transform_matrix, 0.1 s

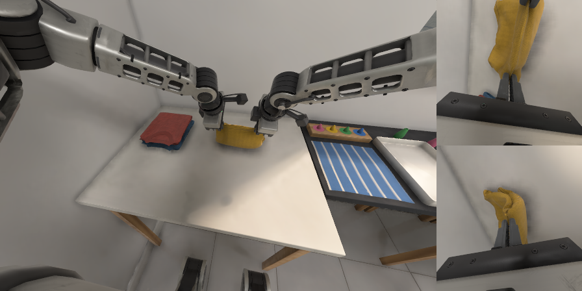R 548 -55 118, 48 11 -87, -88 1 -48, 4. L 549 78 117, 48 -11 -87, -88 1 -48, 5. Base. Camera 120 14 438, 70 12 -70, 17 -99 0
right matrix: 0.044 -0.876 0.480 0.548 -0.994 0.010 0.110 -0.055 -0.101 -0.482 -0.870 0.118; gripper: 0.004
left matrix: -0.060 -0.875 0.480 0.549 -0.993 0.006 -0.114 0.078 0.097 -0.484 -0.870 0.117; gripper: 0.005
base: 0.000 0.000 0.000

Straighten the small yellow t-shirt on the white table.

right matrix: 0.043 -0.880 0.473 0.532 -0.994 0.009 0.108 -0.055 -0.100 -0.474 -0.875 0.102; gripper: 0.000
left matrix: -0.059 -0.879 0.472 0.533 -0.993 0.005 -0.115 0.078 0.099 -0.476 -0.874 0.101; gripper: 0.000
